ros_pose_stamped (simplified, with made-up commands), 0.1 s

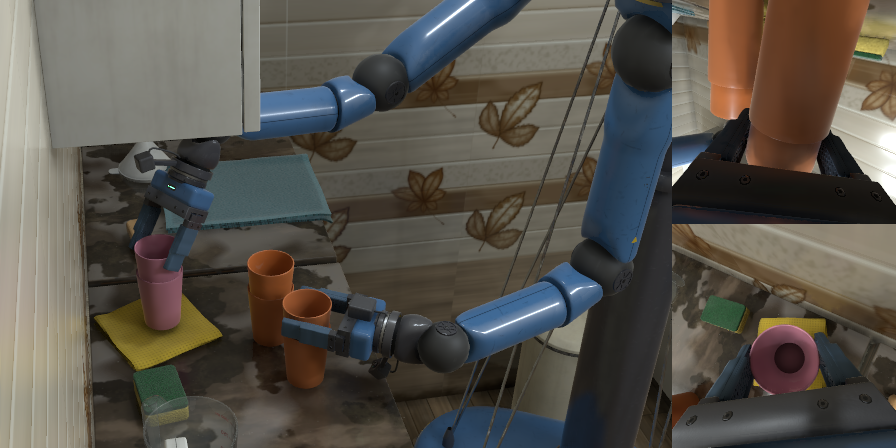R 783 70 152, 45 33 -83, 59 -81 0, 72. L 584 223 124, 87 -49 4, 50 87 0, 74. Camera 840 1440 1073, -21 -82 -54, -97 22 4
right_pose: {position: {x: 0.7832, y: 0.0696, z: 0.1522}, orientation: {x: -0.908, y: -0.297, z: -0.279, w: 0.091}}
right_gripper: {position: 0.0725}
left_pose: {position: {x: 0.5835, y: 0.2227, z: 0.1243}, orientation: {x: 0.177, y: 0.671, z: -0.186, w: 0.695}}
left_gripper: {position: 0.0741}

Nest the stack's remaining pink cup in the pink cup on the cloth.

right_pose: {position: {x: 0.7835, y: 0.0697, z: 0.1498}, orientation: {x: -0.909, y: -0.297, z: -0.279, w: 0.091}}
right_gripper: {position: 0.0625}
left_pose: {position: {x: 0.5838, y: 0.2228, z: 0.1237}, orientation: {x: 0.177, y: 0.672, z: -0.186, w: 0.695}}
left_gripper: {position: 0.0645}
